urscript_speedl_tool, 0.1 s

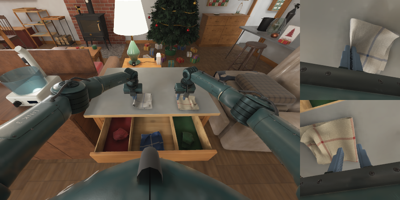R 205 509 527, -1 99 15, -100 -1 -3, 32. L -103 517 541, -1 98 21, 100 1 2, 3. Base. Head 0 45. Camera 1319, 0 71 71, 100 0 0

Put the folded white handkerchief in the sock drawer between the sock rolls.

speedl(in_tool([0.000, 0.000, 0.000, 0.00, 0.00, 0.00]), a=5) # right
rq_move(180) # right
speedl(in_tool([0.014, 0.015, -0.096, -0.02, -0.03, -0.01]), a=5) # left
rq_move(254) # left
set_base([0.000, 0.000, 0.00])
set_head([0.00, 0.00])
